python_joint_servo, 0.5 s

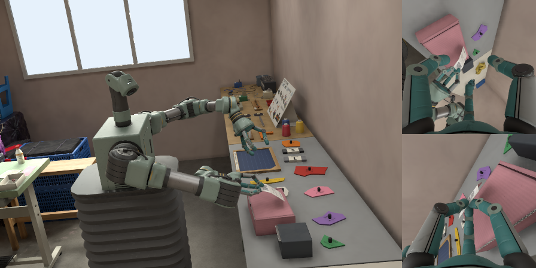R joints 70 6 -107 112 46 -136 -24, 534 45 161, 95 2 -30, -30 -1 -95, 0, tips 0 -9 146, 6 4 146, -6 3 146. L joints 82 59 -74 112 105 -69 -96, 552 200 276, 45 -50 -74, 89 30 33, 80, tips 0 48 147, 42 -24 147, -41 -24 146. Torso joints 400. Base. Camera 362 -1460 934, -3 95 -32, 99 -1 -11
right.servo_j([1.220, 0.099, -1.870, 1.962, 0.806, -2.369, -0.415])
right.gripper.move(0.000)
right.move_thumb(0.000, -0.009, 0.146)
right.move_index(0.006, 0.004, 0.146)
right.move_middle(-0.006, 0.003, 0.146)
left.servo_j([1.436, 1.028, -1.286, 1.960, 1.833, -1.200, -1.671])
left.gripper.move(0.080)
left.move_thumb(0.000, 0.048, 0.147)
left.move_index(0.042, -0.024, 0.147)
left.move_middle(-0.041, -0.024, 0.146)
torso.move(0.400)
base.move(0.000, 0.000, 0.000)

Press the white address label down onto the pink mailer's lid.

right.servo_j([1.214, 0.067, -1.868, 1.930, 0.811, -2.373, -0.415])
right.move_thumb(0.000, 0.001, 0.142)
right.move_index(-0.005, -0.003, 0.139)
right.move_middle(0.005, -0.003, 0.139)
left.servo_j([1.438, 1.027, -1.286, 1.960, 1.834, -1.201, -1.670])
left.move_thumb(0.000, 0.048, 0.146)
left.move_middle(-0.042, -0.024, 0.146)
torso.move(0.399)
